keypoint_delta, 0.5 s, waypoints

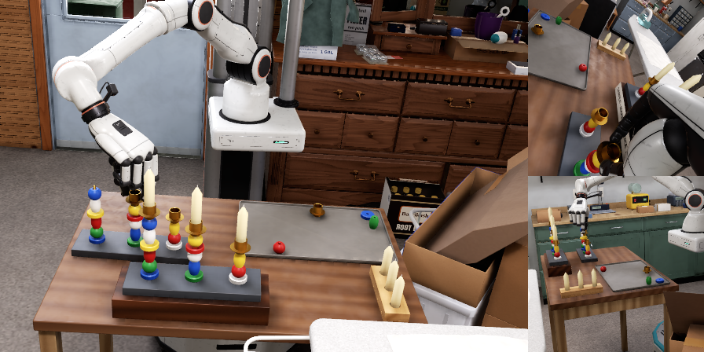R -247 706 1274, 2 100 0, 92 -2 -40, 15, tips 21 41 176, 23 90 178, 10 63 99, -14 59 88, -31 58 79. Camera 874, 4 45 89, 100 -8 0

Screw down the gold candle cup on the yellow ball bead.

R500500500514499494487499505t484513500i516487499m500500500r500500500l501500500
